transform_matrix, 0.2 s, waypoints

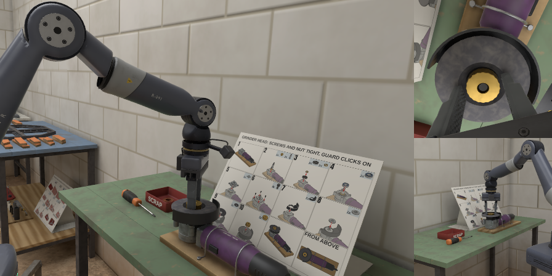R 572 100 120, 1 0 -100, -48 -88 0, 46. Camera 348 -617 411, 32 93 -17, 95 -32 6
matrix: 0.877 -0.481 0.010 0.572 -0.481 -0.877 -0.004 0.100 0.010 -0.001 -1.000 0.120; gripper: 0.046

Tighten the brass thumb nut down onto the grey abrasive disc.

matrix: 0.904 -0.427 0.009 0.572 -0.426 -0.904 -0.004 0.099 0.010 0.000 -1.000 0.120; gripper: 0.006
